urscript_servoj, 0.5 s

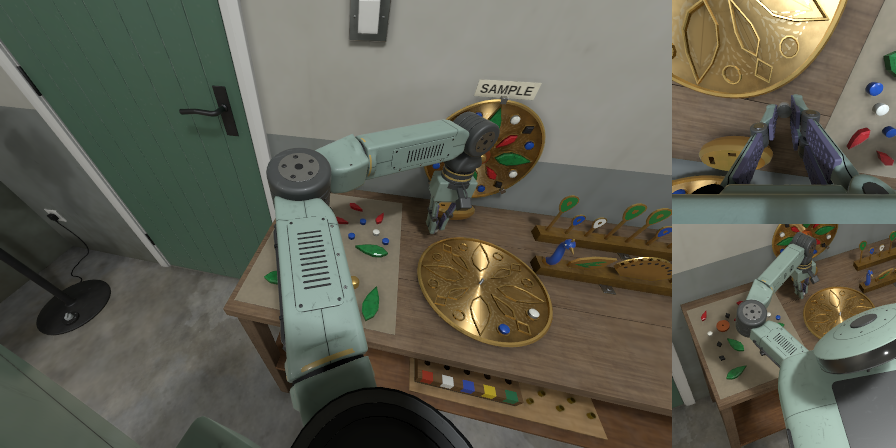R joints -44 102 89 89 78 91 110, 781 -15 836, 0 1 -100, -41 91 1, 17. Torso joints 573. Base. Camera 231 33 1306, 65 29 -70, 41 -91 0
servoj([-0.7609, 1.7845, 1.5553, 1.5526, 1.3592, 1.5953, 1.9284])
rq_move(220)
set_torso([0.573])
set_base([0.000, 0.000, 0.0000])

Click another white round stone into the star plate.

servoj([-0.5315, 1.7854, 1.5681, 1.5031, 1.3577, 1.5893, 1.8277])
rq_move(239)
